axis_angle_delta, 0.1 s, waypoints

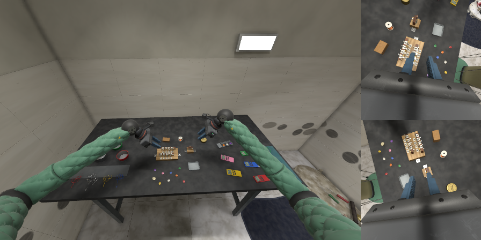R 704 -123 211, 11 57 -81, 99 -6 9, 30. L 659 143 180, 12 -62 -77, -99 -16 -2, 32. Camera 149 1 771, 79 0 -61, 1 -100 0

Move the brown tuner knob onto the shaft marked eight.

right position: 1.5 1.8 -4.8; rotation: -0.57 0.46 0.68 4.5
left position: 0.1 -0.7 -4.8; rotation: 0.43 0.24 -0.87 4.6
